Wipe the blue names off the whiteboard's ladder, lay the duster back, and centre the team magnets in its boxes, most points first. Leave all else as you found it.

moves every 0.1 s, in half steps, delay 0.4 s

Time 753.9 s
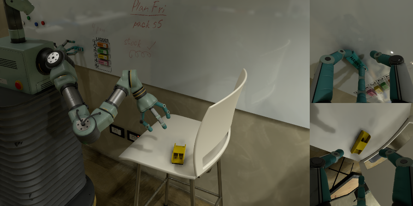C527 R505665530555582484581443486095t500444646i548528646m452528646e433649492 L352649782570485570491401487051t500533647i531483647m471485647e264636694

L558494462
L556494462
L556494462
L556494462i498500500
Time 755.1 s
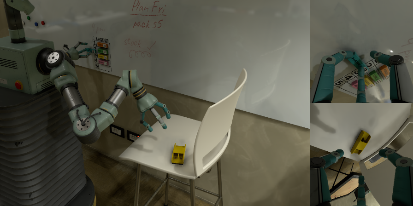C527 R505665530555582484581443486095t500444646i548528646m452528646e433649492 L378647764570485570491401487049t500533647i527484647m472483647e274642695

Lm496499501
hold
hold
L495498497m495499501
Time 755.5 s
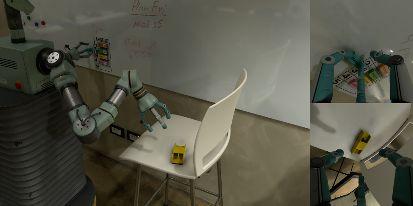C527 R505665530555582484581443486095t500444646i548528646m452528646e433649492 L380647763570485570491401487049t500533647i529484646m474483646e276642695

L490500492
L487514484498496500500
L491524477495492503500m501500500
L511524473487482507500
L534516477480476510500i501500500
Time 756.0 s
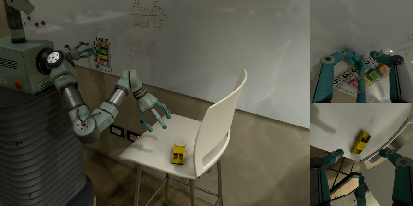C527 R505665530555582484581443486095t500444646i548528646m452528646e433649492 L380647762570484570491401487051t500533647i529484646m471483647e276642695

L546510485478476511500
L544508497482482510500t500499500i500501500m501501499
L530508506489488506500t500494498i493504498m508505497
L516506511t500498500i498501500m503502500
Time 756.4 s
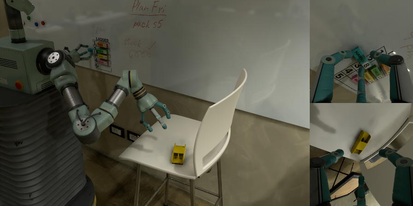C527 R505665530555582484581443486095t500444646i548528646m452528646e433650492 L380651759565489575494401491051t500533647i528484646m470483647e275644694

L504514509t500493498i492504497m509505497
L499522504t500501501i501499501m499499501
L498532500t500501501i502499501m498499501
L498538500t500502501
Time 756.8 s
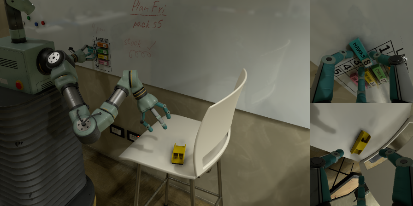C527 R505665530555582484581444486095t500444646i548528646m452528646e433649492 L387653759558500582500400500044t500530646i526486646m474485646e284643696

L500540500
L498542500
L498540498
L498540498t500497499
